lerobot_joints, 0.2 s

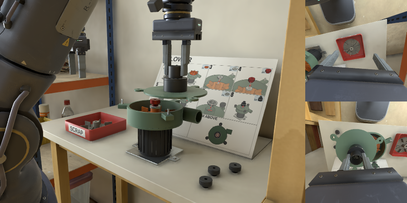R joints 6 23 30 83 -30 86 15, 471 -183 243, 0 0 -100, -20 98 0, 35. L joints -17 12 -6 99 -19 74 3, 418 205 211, 0 0 -100, 24 97 0, 110. Torso joints 452. Base. Camera -8 -564 304, 70 68 -23, 69 -72 0
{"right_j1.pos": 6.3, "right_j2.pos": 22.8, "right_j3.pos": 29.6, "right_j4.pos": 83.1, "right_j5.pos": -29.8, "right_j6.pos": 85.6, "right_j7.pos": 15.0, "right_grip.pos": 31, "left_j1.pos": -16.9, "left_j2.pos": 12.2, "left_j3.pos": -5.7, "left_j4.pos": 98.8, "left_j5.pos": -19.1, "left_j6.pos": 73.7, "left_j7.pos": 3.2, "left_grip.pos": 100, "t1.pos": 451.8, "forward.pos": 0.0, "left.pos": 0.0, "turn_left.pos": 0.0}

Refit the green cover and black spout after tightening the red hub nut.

{"right_j1.pos": 1.2, "right_j2.pos": 25.6, "right_j3.pos": 30.0, "right_j4.pos": 82.3, "right_j5.pos": -30.3, "right_j6.pos": 85.8, "right_j7.pos": 20.6, "right_grip.pos": 23, "left_j1.pos": -16.9, "left_j2.pos": 12.2, "left_j3.pos": -5.7, "left_j4.pos": 98.8, "left_j5.pos": -19.1, "left_j6.pos": 73.7, "left_j7.pos": 3.2, "left_grip.pos": 100, "t1.pos": 451.9, "forward.pos": 0.0, "left.pos": 0.0, "turn_left.pos": 0.0}
